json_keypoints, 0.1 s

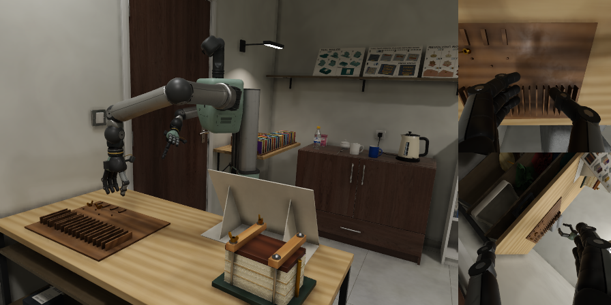R 279 -222 201, 34 76 -56, -31 65 69, 126, tips 0 -76 145, 23 74 147, 0 74 147, -23 74 147. L 570 324 151, -1 1 -100, -58 81 1, 47, tips 0 33 144, 23 -32 147, 0 -32 147, -23 -32 147. Base. Camera 567 1662 592, -33 -92 -21, -94 33 4
{"right": {"points": [238.1, -312.7, 268.0, 301.6, -269.5, 150.4, 256.2, -174.4, 251.6], "thumb": [0.0, -75.7, 145.3], "index": [23.0, 74.2, 146.8], "middle": [0.0, 73.9, 146.7], "ring": [-23.0, 73.9, 147.0]}, "left": {"points": [571.8, 322.8, 270.9, 550.9, 351.2, 151.4, 589.8, 296.6, 150.4], "thumb": [0.0, 33.0, 144.4], "index": [23.0, -31.6, 146.5], "middle": [0.0, -31.7, 146.7], "ring": [-23.0, -31.7, 146.6]}, "base": [0.0, 0.0, 0.000]}

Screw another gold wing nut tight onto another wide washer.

{"right": {"points": [238.2, -312.8, 268.1, 301.6, -269.6, 150.4, 256.3, -174.5, 251.6], "thumb": [0.0, -75.6, 145.3], "index": [23.0, 73.7, 146.3], "middle": [0.0, 73.6, 146.8], "ring": [-23.0, 73.8, 147.0]}, "left": {"points": [594.7, 274.6, 258.1, 573.0, 301.9, 138.4, 615.1, 249.7, 137.7], "thumb": [0.0, 33.1, 144.4], "index": [23.0, -31.6, 146.8], "middle": [0.0, -32.1, 146.8], "ring": [-23.0, -31.5, 146.6]}, "base": [0.1, 0.0, 0.000]}
